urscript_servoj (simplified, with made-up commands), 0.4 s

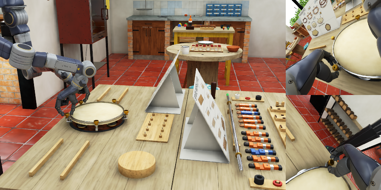R joints -2 68 -91 33 87 -107 -165, 477 -91 72, -1 0 -100, -93 -36 0, 26, tips 15 26 125, 24 67 125, 6 67 125, -10 40 66, -21 40 59. L joints -12 15 -23 89 -28 -88 66, 478 85 71, 0 0 -100, -83 -55 0, 26, tips 15 -26 124, 24 -67 125, 7 -67 126, -10 -40 66, -21 -39 60. Torso joints 708. Base. Camera 1114 -1415 654, -18 93 -33, 98 19 -1
right: servoj([-0.0297, 1.1788, -1.5796, 0.5694, 1.5261, -1.8646, -2.8821])
right: rq_move(186)
right: set_thumb([0.015, 0.026, 0.125])
right: set_index([0.024, 0.067, 0.125])
right: set_middle([0.006, 0.067, 0.125])
right: set_ring([-0.010, 0.040, 0.066])
right: set_little([-0.021, 0.040, 0.059])
left: servoj([-0.2102, 0.2588, -0.4049, 1.5558, -0.4942, -1.5383, 1.1567])
left: rq_move(186)
left: set_thumb([0.015, -0.026, 0.124])
left: set_index([0.024, -0.067, 0.125])
left: set_middle([0.007, -0.067, 0.126])
left: set_ring([-0.010, -0.040, 0.066])
left: set_little([-0.021, -0.039, 0.060])
set_torso([0.708])
set_base([0.000, 0.000, 0.0000])

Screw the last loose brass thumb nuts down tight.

right: servoj([-0.0290, 1.1775, -1.5798, 0.5666, 1.5248, -1.8631, -2.8847])
right: rq_move(214)
right: set_thumb([0.015, 0.032, 0.125])
right: set_index([0.024, 0.059, 0.125])
right: set_middle([0.006, 0.062, 0.125])
left: servoj([-0.2098, 0.2604, -0.4045, 1.5505, -0.4931, -1.5345, 1.1570])
left: rq_move(216)
left: set_thumb([0.015, -0.035, 0.124])
left: set_index([0.024, -0.059, 0.125])
left: set_middle([0.006, -0.061, 0.126])
set_base([0.000, 0.000, -0.0001])
